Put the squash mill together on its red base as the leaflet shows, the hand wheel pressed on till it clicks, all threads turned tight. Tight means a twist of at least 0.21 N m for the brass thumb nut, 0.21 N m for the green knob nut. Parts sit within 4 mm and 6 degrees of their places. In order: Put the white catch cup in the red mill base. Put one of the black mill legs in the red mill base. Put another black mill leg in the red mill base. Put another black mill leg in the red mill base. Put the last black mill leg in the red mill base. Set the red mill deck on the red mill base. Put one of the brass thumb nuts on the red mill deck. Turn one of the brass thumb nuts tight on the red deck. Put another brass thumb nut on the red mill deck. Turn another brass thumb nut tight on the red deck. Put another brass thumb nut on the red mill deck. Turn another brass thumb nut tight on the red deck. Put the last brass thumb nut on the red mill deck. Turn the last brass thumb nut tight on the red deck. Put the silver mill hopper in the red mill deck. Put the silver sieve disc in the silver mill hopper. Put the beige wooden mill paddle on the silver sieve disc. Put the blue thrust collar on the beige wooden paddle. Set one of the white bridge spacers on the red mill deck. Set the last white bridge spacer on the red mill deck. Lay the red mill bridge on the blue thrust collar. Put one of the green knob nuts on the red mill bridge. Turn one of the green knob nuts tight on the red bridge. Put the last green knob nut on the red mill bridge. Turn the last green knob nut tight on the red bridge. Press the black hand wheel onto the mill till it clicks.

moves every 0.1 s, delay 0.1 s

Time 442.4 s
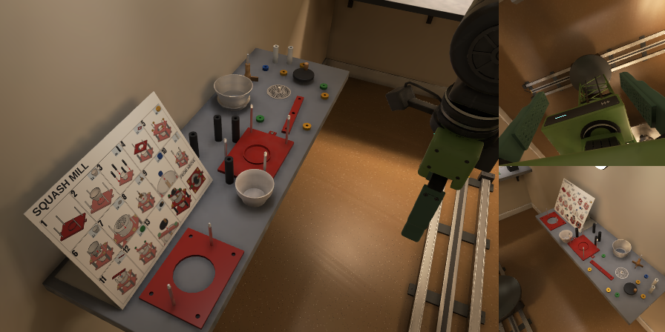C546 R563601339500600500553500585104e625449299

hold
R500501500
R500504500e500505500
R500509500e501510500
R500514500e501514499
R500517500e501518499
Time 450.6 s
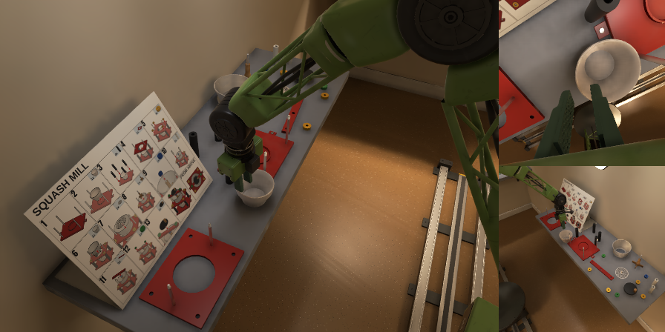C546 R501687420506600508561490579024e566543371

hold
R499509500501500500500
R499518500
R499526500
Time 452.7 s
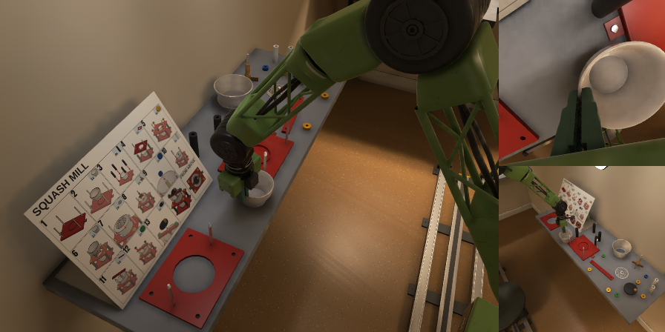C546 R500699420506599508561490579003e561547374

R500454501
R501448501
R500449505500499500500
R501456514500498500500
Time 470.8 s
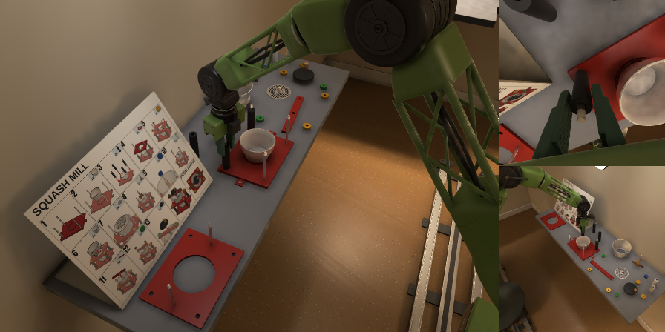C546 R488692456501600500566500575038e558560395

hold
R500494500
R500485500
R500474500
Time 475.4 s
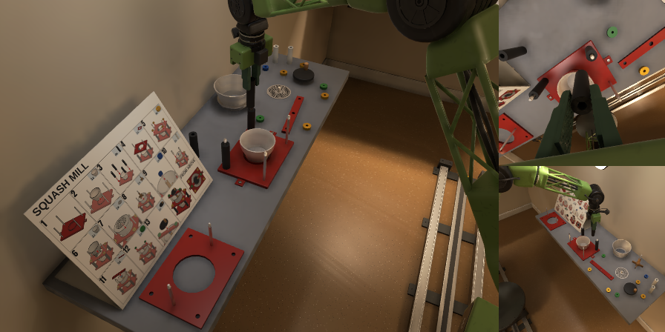C546 R509655485500600501571500570023e580550400

R547491495
R544499495499501499500
R532504496
R519506497500501500500
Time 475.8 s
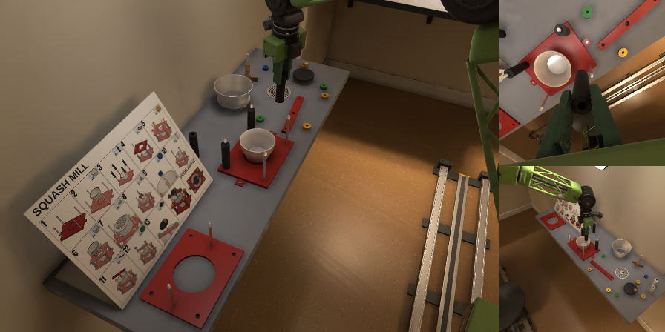C546 R529652483500600500572500569023e591543396

R509505499
hold
hold
hold
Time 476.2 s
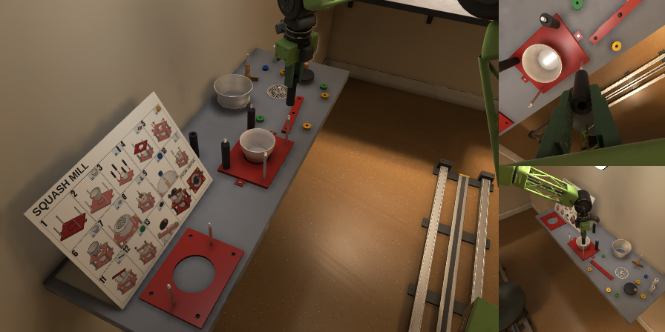C546 R533654482500600500573500569023e593542396

R500510499
R500520499500500499500
R499524499
R499521499
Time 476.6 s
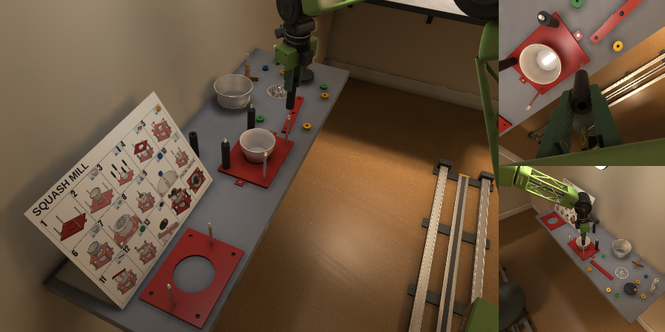C546 R532659482500600500573499569023e591544397

R500518500
R501518500
R501523500
R500529500
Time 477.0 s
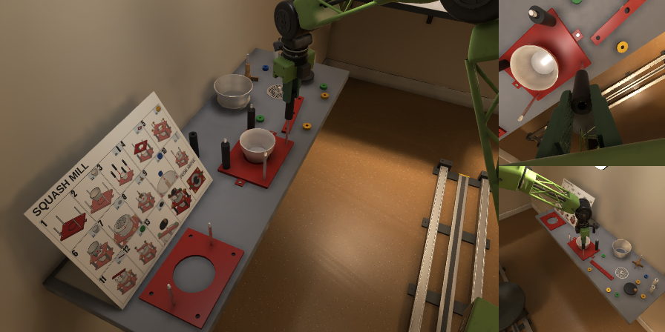C546 R533668482500600500573499569023e589546400

R499534500
R500534500
R500533500
R500530500
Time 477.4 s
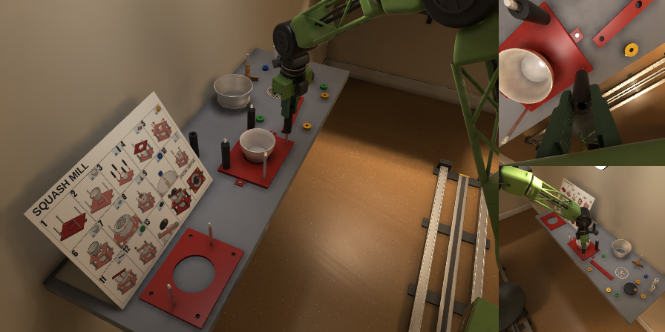C546 R533683482501600500573499569023e585551406

R500523500
R500514500
R500506500
hold
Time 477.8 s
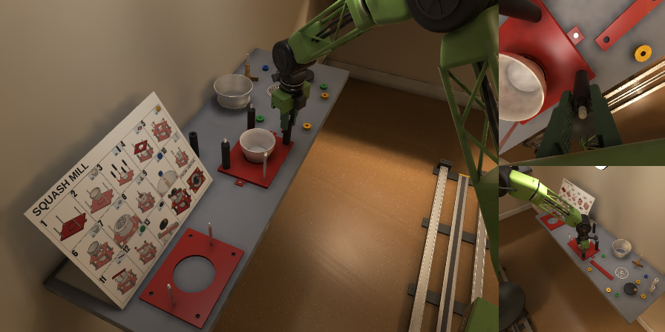C546 R532691482501600500573499569023e583554409

hold
hold
R500500500500500500515
hold
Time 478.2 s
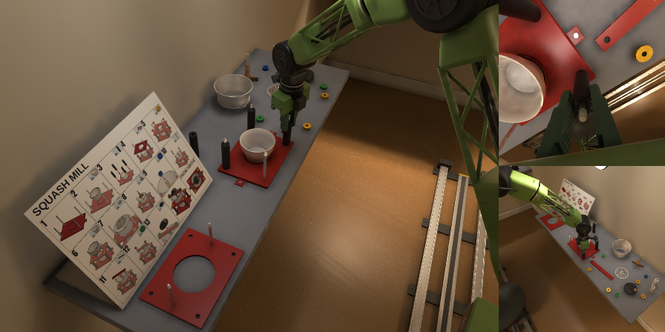C546 R532691482501600500573499569023e583554409

hold
hold
hold
hold
R500495500
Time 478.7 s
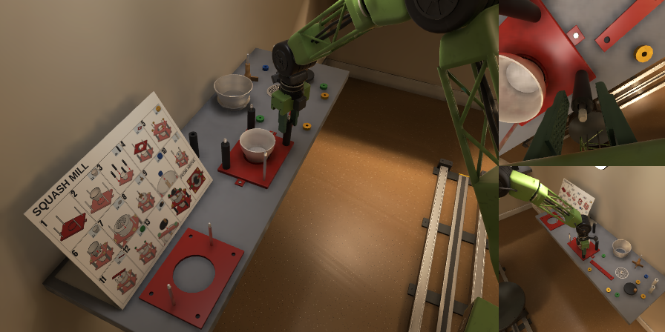C546 R532691482501600500573499569038e583554409

R500485500
R499473500
R497465500
R488465497500499500500
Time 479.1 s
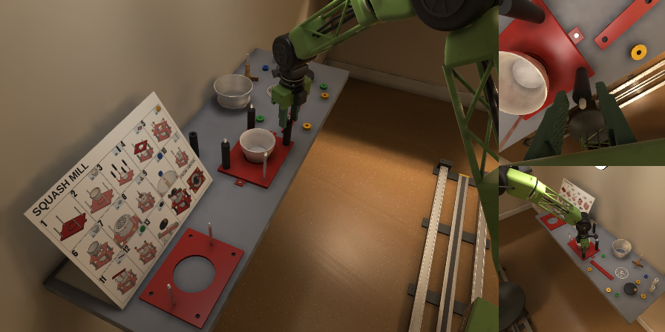C546 R532683482501600500573499569038e585550405

R472473494500497500500
R458486492500495500500
R451495491500495500500
R449498491500495500500
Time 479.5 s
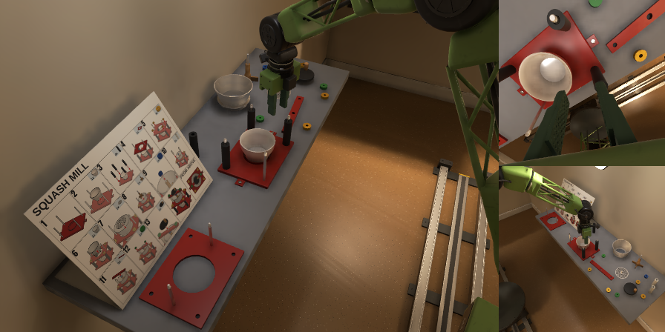C546 R518673479500600501569499573038e578551401

R447500490500494500500
R447500490500494500500
R447501490500494500500
R447501490500494501500
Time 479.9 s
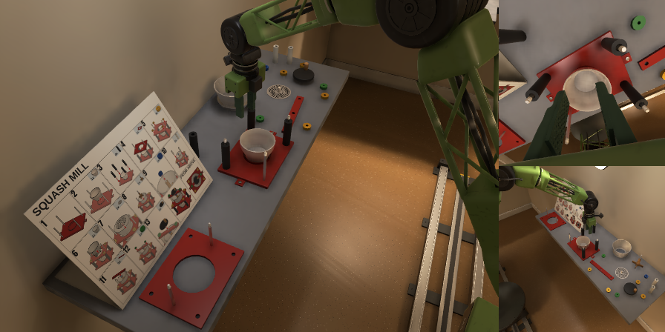C546 R495673475501600500562499578038e565558400

R447502490500494501500
R449505490500494501500
R451509491500495500500
R462511493500496500500
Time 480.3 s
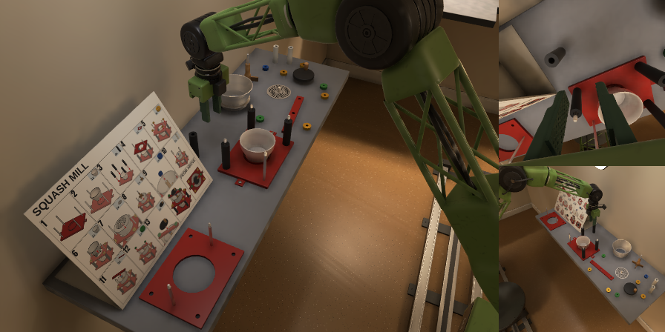C546 R472674471501600500555499583038e551568400

R477513496
R491509499500499501500
R497505499
R499502499
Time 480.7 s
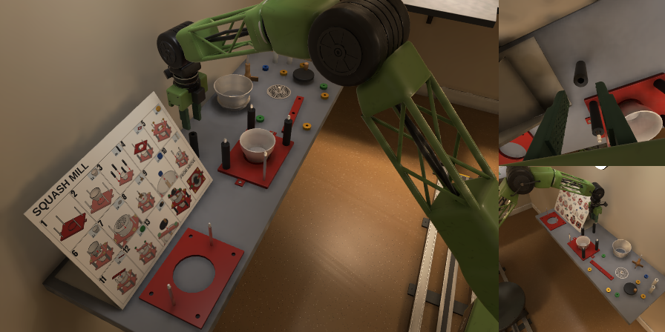C546 R463679469500600500552499585038e546572401

hold
hold
R500510501
R500520501
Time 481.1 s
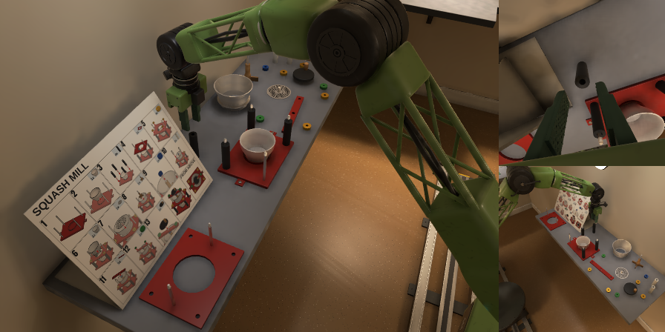C546 R463679469500600500552500585038e546573401

R500529501499500500500
R501530500
R500525500
R500517499
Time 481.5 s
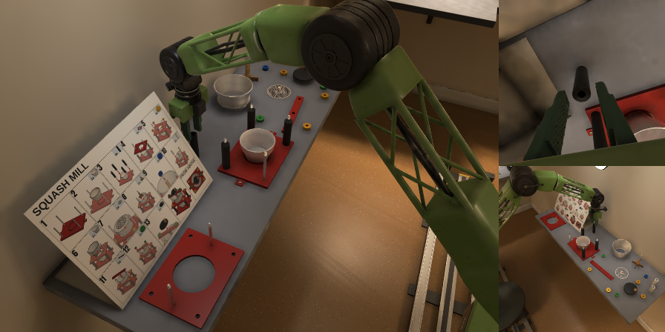C546 R463691469500600499552500585038e543577404

R500507500
hold
R500499500500500500462
hold
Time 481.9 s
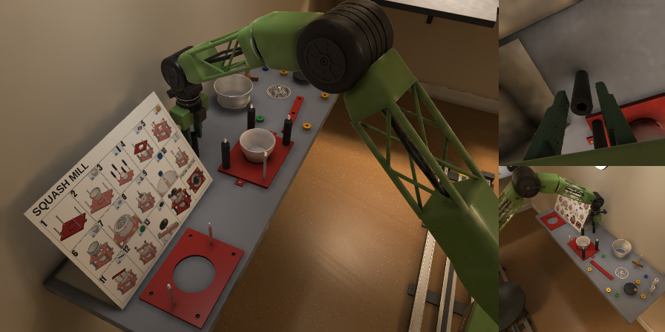C546 R463694469500600500552500585038e543578404

hold
hold
hold
R500500500
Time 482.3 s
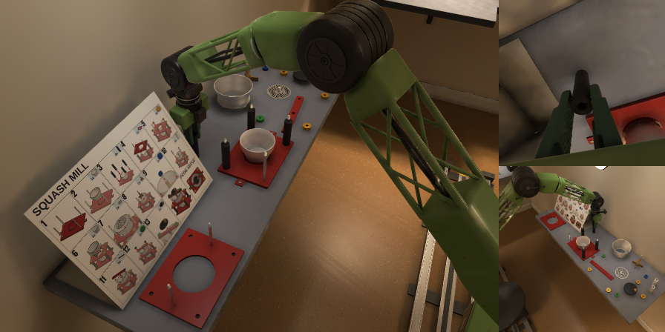C546 R463694469500600500552500585022e543578404

hold
hold
R500491500
R501480499
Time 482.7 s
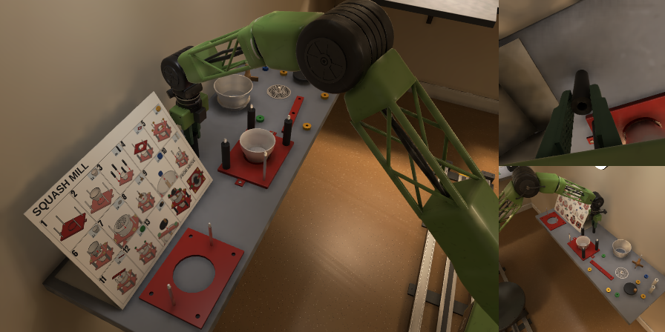C546 R463693469500600499552500585022e543578404

R505467498
R509460496
R514455493
R518454491500501500500
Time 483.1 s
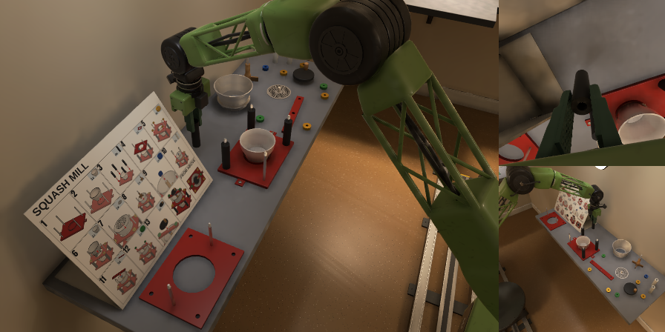C546 R467676467500600500552500585022e549569399

R523457489
R527460487500501500500
R530464485
R534469483499501500500
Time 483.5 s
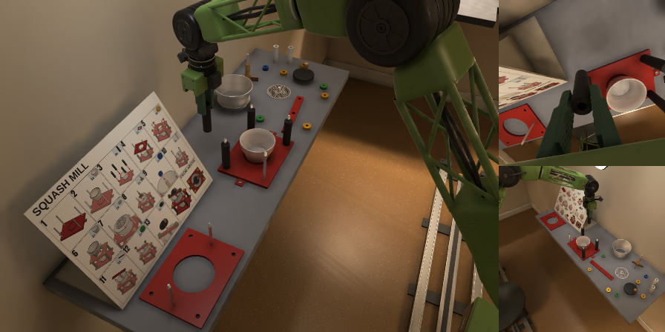C546 R478659462499600500554500584022e561555391

R539477481499502499500
R542484480
R543492478500501500500
R544497478500501500500
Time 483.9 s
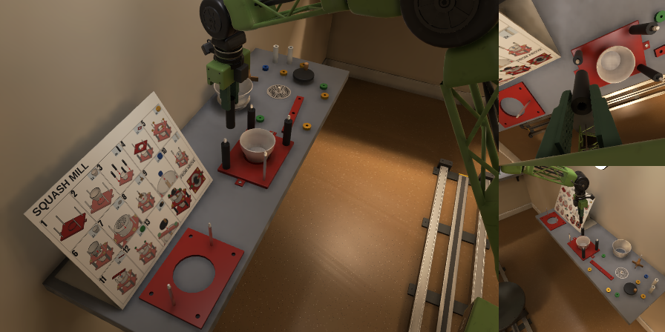C546 R496652453499600500555501583022e576543382

R543500479500501499500
R538503481499501499500
R527505487
R516505493500501500500
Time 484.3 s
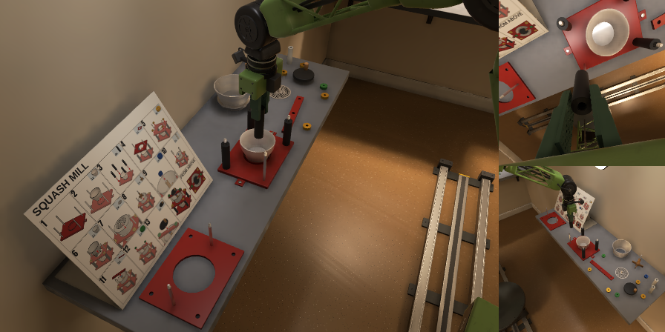C546 R512652445500600499557501583022e587535375

R507504497
hold
hold
hold
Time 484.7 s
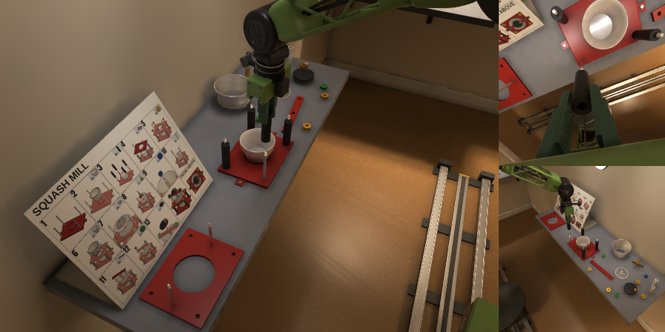C546 R514653444500600500557501582022e588534374

R501509499500500499500
R501518498
R500523499
R500521499
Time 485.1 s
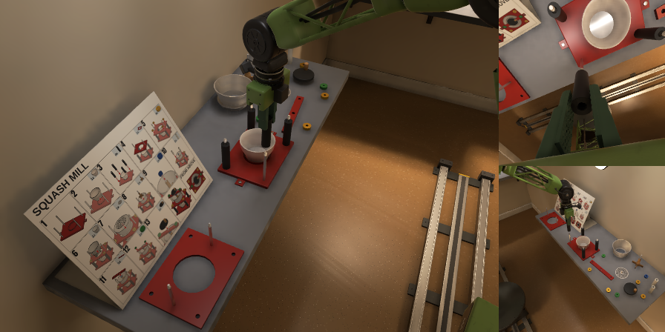C546 R515660443501600500557500582022e586536376

R500517500
R500513500
R500515500
R500522500
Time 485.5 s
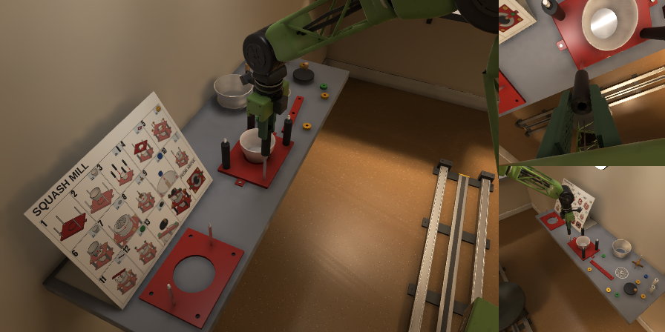C546 R515667443500600500557500582022e583538378

R500527500
R500529500
R500529500
R500529500
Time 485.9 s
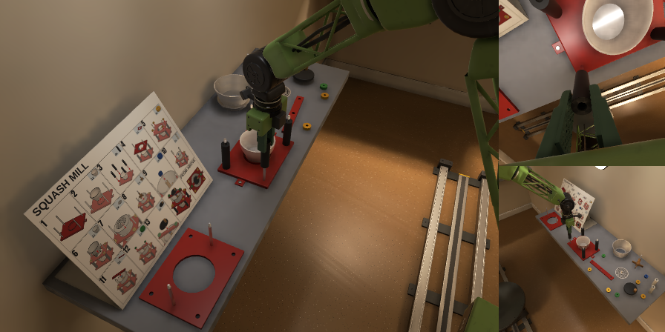C546 R515680443501600500557500582022e578542383

R500528500
R500525500
R500519500
R500511500
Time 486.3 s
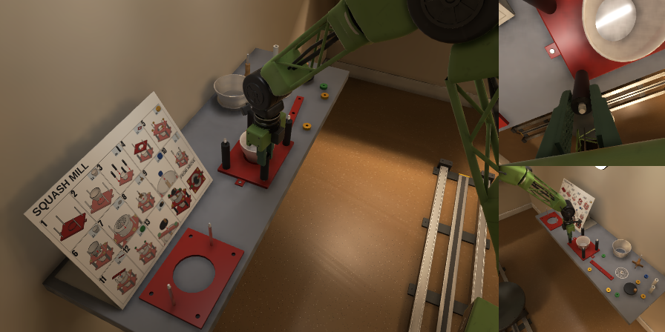C546 R515691443501600499557500582022e574546387

R500504500
hold
R500501500
hold
R500501500500500500516
hold
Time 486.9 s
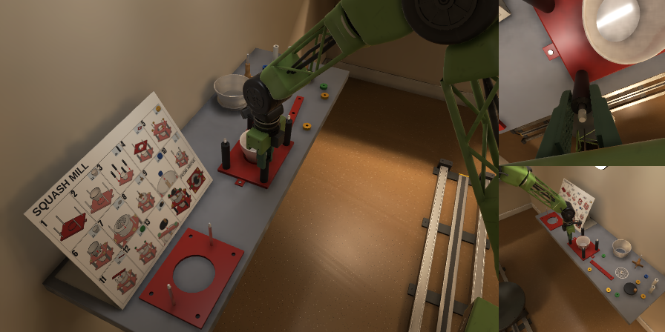C546 R515691443500600500557500582022e573546387

hold
hold
R500498500
R500491500
